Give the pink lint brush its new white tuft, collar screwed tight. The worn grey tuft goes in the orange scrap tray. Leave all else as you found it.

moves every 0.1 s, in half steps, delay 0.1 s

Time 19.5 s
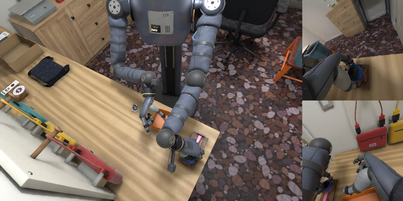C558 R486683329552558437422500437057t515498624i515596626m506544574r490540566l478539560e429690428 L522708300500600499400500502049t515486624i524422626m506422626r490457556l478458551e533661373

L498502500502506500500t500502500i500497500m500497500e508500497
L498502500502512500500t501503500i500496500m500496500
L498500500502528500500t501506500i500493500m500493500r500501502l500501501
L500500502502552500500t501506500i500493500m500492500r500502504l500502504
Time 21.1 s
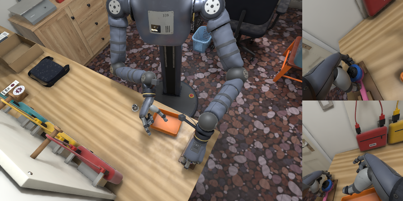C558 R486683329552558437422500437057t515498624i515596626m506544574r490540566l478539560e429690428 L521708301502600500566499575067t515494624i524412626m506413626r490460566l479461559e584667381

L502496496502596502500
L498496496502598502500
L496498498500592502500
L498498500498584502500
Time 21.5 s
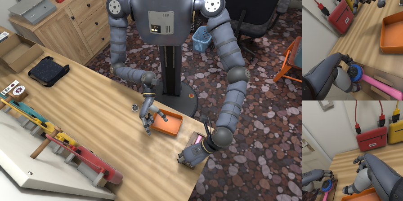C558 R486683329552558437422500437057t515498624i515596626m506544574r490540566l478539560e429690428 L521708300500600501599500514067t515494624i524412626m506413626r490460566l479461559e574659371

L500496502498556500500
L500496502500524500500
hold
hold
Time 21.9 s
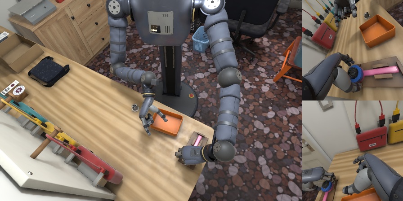C558 R486683329552558437422500437057t515498624i515596626m506544574r490540566l478539560e429690428 L521708301499600500598501480067t515494624i524412626m506413626r490460566l479461559e566653367

hold
hold
L500500500500498500500t500494500i500505500m500506500
L500500500500496500500t500488500i500511500m500512500
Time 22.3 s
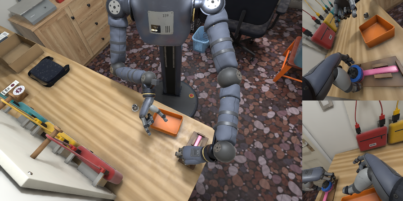C558 R486683329552558437422500437057t515498624i515596626m506544574r490540566l478539560e429690428 L521708301499600500598501481064t515493624i524413626m506414626r490460566l479461559e566653367

L500500498500496500500i500511500
L500500498500494500500t501495500i500502500m500503499r500500499
L500500500500478500500t501483497i499506499m500507497r500500498l500500498
L500500500500456500500t503467491i498514497m500515495r500500497
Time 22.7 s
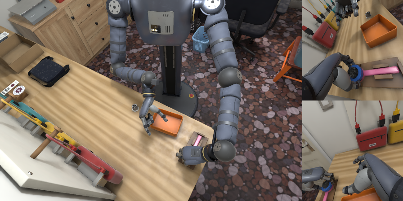C558 R486683329552558437422500437057t515498624i515596626m506544574r490540566l478539560e429690428 L521708300500600500599500489050t515486625i524421626m506421625r490460565l478461559e569655368

L500500500500432500500t503459487i498519496m499519494r500500497l501500497
L498500500500412500500t503461488r500500497
L498500500500404500500t503461488i498521496m500521494r500500497l501499498
L498500498500404502500t502464490i498519497m500520495r500500497l501499498
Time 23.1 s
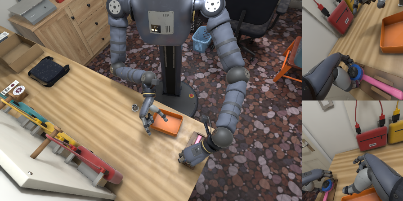C558 R486683329552558437423500437057t515498624i515596626m506544574r490540566l478539560e429690428 L521708300501600500589499546047t515484624i524422625m506422625r491460562l479460556e582664377

L498500498500406502500t501470492i499515497m500516496r499500497l500500498e518532533
L498500500500406502500t501475494i499512498m500512497r499500497l500500498
L498502500500402500500t500482497i499508499m500509498l500500498
L500502498500396500500t501486498i499505499m500507499r500499498l500499498
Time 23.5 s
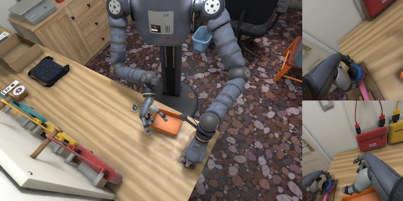C558 R486683329552558437422500437057t515498624i515596626m506544574r490540566l478539560e429690428 L521708300500600500538500593048t514485624i524423625m506422625r490460558l479460553e583671383

L500500498502392500500t501487499l500499498
L500502498502390500500t502485498
L500502500502390498500t502478496i499509499m500510498r500498499l500499499
L500500500502390498500t503469493i498512498m500513496
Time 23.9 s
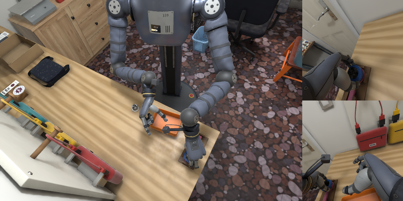C558 R486683329552558437422500437057t515498624i515596626m506544574r490540566l478539560e429690428 L521708300499600500460500592049t514486624i524423625m506422625r490459557l478459551e566676382

L500502500502390498500t504467492i498513498m500515496e394476471
L500502500502388498500
L502502500502392498500t504469493m500514496
L500502502502406498500t505470493i499511498
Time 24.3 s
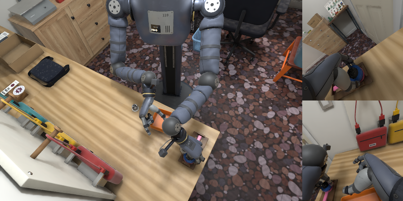C558 R486683329552557436422500437057t515498624i515596626m506544574r490540566l478539560e429690428 L521707300499600499406499535048t513486624i524423625m506423625r490458556l478458551e544668376

L500502502502428498500t505472494i499510498m500512497
L500502502502460498500t505475495i499509499m500511497r500499499
Lt505477496i499508499m500511498
L500502502t505478496m500510498
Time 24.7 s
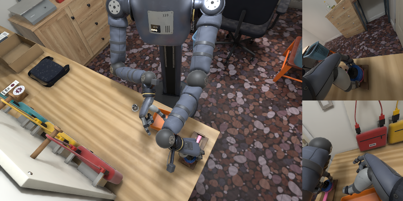C558 R486683329552557437422500437057t515498624i515596626m506544574r490540566l478539560e429690428 L521707300500600499400500503048t514485624i524423625m506422625r490457556l478458551e534660372

Lt504479496
Lt502486498i499505499m500507498
L500502500t500497500i500501500m500502500
L500502500504504502500t500501500i500499500m500499500
Lt500502500i500498500m500497500
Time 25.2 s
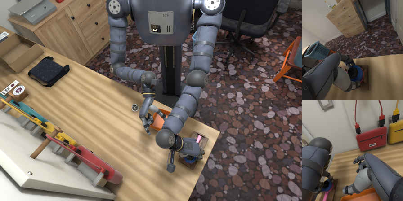C558 R486683329552558437422500437057t515498624i515596626m506544574r490540566l478539560e429690428 L522707300500600499400500503051t513487624i524422625m506421625r490457556l478458551e535660372

L500502500502510500500t500503500i500496500m500496500
L500500500502524500500t501505500i500495500m500495500r500501501l500500501
L500500502502546500500t501507500i500493500m500493500r500502504l500502504
L500500502500574500500t501505500i500494500l500501503e572556525
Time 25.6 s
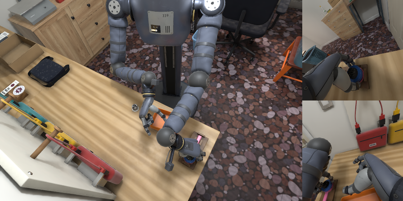C558 R486683329552558437422500437057t515498624i515596626m506544574r490540566l478539560e429690428 L521707300499600500402499522062t514492624i524416625m506415625r490458557l478459552e539665374

L500500500500598500500t501502500r500501506l501502505
L500502500500608500500r500501505l500500503
L500500502500610500500r500500504l500500503e610530527
L498500502500610500500r500500502l500500502
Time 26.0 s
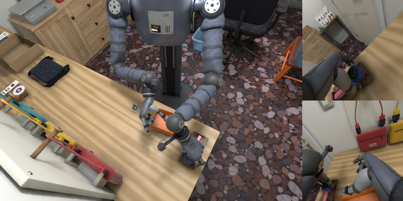C558 R486683329552558437423500437057t515498624i515596626m506544574r490540566l478539560e429690428 L522708300500600500444500583067t515494624i524412625m506412625r490459564l478460557e561675380

L498498500500610502500r500500502
L500498500500608502500
L500498500500608502500l501500501
L500498500500604502500
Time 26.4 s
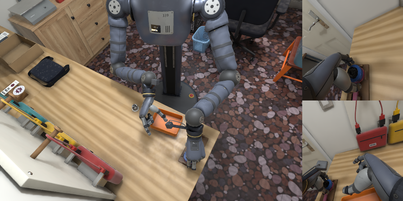C558 R486683329552558437422500437057t515498624i515596626m506544574r490540566l478539560e429690428 L521708300501600501522499597067t515494624i524412625m506412625r490459565l478460558e579673383

L502498498500600502500
L500498496500596504500l500501501e524456476
L500498496500594504500
L502496496500594502500
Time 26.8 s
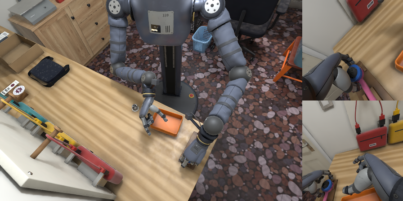C558 R486683329552558437422500437057t515498624i515596626m506544574r490540566l478539560e429690428 L521708300501600500581499558067t515494624i524412625m506412625r490460566l479461560e584665379

L500496498500596500500
L498496498500592500500
L498498500500584502500
L498498502500564502500
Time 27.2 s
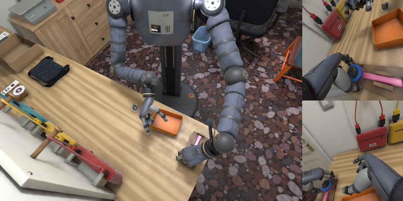C558 R486683329552558437422500437057t515498624i515596626m506544574r490540566l478539560e429690428 L521708300500600500600500495067t515494624i524412625m506412625r490460566l479461560e571656369

L500498502500534500500
hold
L502500500
hold
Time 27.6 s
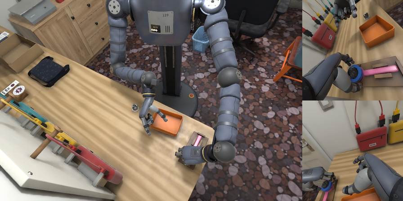C558 R486683329552558437422500437057t515498624i515596626m506544574r490540566l478539560e429690428 L521707301499600500598501480067t515494624i524412625m506412625r490460566l479461560e566653366

Lt500492500i500508500m500508500
L500500498500498500500t500487500i500513500m500512500
L500500500500496500500t500499500i500503500m500504500
L500500500500496500500t500491499i499503500m500503499r500500499l500500499
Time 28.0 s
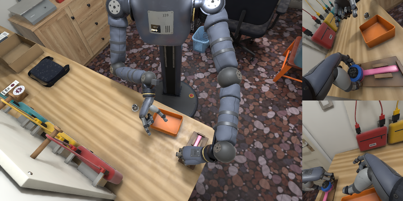C558 R486683329552558437422500437057t515498624i515596626m506544574r490540566l478539560e429690428 L521708300500600500598501482052t515488624i524421625m506420626r490460566l479461560e566653367

L502500500500488500500t502475496i499510499m500509498r500500497l501500497
L502500500500470500500t503459489i498520497m500518495
L500500500500446500500t504459487i498521495m500520494r500500497l501499497
L500502500500422500500t504459486i497523495m499522493r500500497l501500497
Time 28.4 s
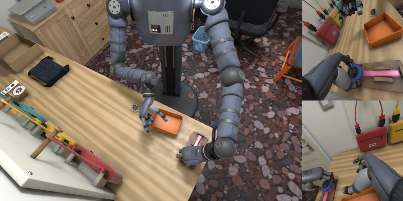C558 R486683329552558437422500437057t515498624i515596626m506544574r490540566l478539560e429690428 L521707300500600500600500504047t515484624i524421625m506421625r491460563l479461557e574658371

L500502498500408500500t504462488i498522495m499520494l500500498
L500502498500404500500t503465490i498519497m500518496r499500497l500500498
L498502498500404500500t503471493i498515498m501514497l500500498
L498502498500404500500t502477495i498512498m500511498r500499497l500499498
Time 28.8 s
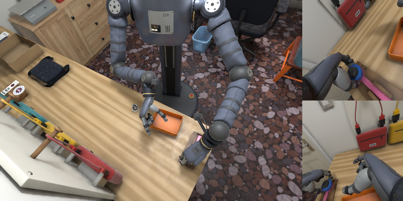C558 R486683329552558437422500437057t515498624i515596626m506544574r490540566l478539560e429690428 L522707300500600501575499566047t515484625i525422625m506422625r490460559l479461554e585665379

L498502498500406500500t502483497i498509498m500508498l500499498e489534521
L498502498500402500500t501487498i498507499m500506499r500499498
L498502498500394500500t501488498i499506499m500505499r499499499l500499499
L498502498500390498500t502482497i499508499m500507498
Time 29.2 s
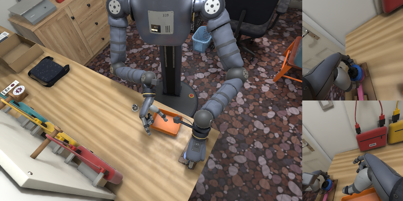C558 R486683329552558437422500437057t515498624i515596626m506544574r490540566l478539560e429690428 L521707300499600500512500599049t514486624i524422625m506422625r490459557l478459552e579672383

L500502498500390498500t503473495i499512499m500511498r500498499
L500502498502390498500t504465491i498516497m500515496
L500502498502390498500t505463490i498516497m500515496l500499499e394488473
L500502498502390498500t505464491
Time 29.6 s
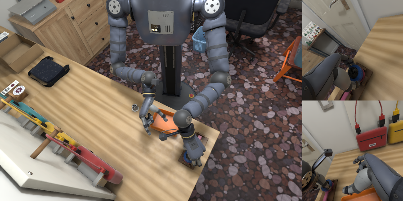C558 R486683329552558437422500437057t515498624i515596626m506544574r490540566l478539560e429690428 L521707300499600500436499577048t513486624i524424625m506423625r490457556l478459551e559674379

L500502498502390498500t506466492i498514498m500514497
L500502500502398498500t506469493i498512498m500512497
L500502500502412498500t506473495i498510498m500510498
L500500500502440498500t505477496i499509498m500509498
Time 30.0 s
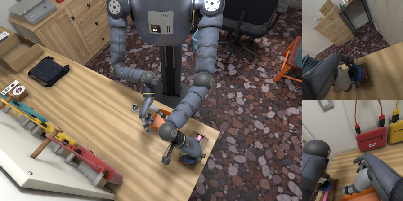C558 R486683329552557436422500437057t515498624i515596626m506544574r490540566l478539560e429690428 L522707300499600499401499514048t513486624i524423625m506423625r490457556l478458551e538663373

L500494500502472498500t505480497i499508499m500507499
L500488500t505481497i499507499
L500480500i499508499
L500484500t502477496i499511498m500510498
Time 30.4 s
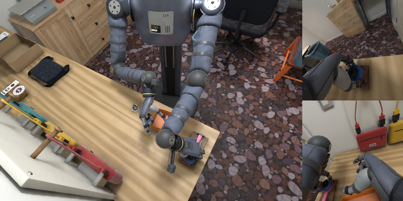C558 R486683329552558437422500437057t515498624i515596626m506544574r490540566l478539560e429690428 L522705300500600500400500502048t517485624i524422625m506422625r490457556l478458551e535659371

L500492500t501474495i499514498m500512497
Lt501472494i498515498m500513497
Li498514498
Lt501474495
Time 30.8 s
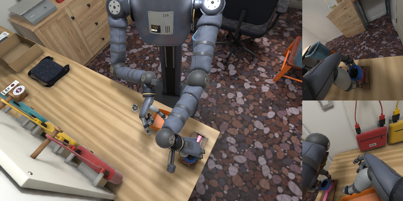C558 R486683329552558437422500437057t515498624i515596626m506544574r490540566l478539560e429690428 L522704300500600500400500502047t517484624i524422626m505422625r490457556l478458551e535659371

R511506491500494500500 L500486502t500475495i499513498m501512497
R524514476500484500500 L498468500t500476495i499512498e494498504
R541522457500474502500 L508458497t500477495m501511497e482502507
R554528443502468502500 L522460493t500478496i498511498m500510497e481504509
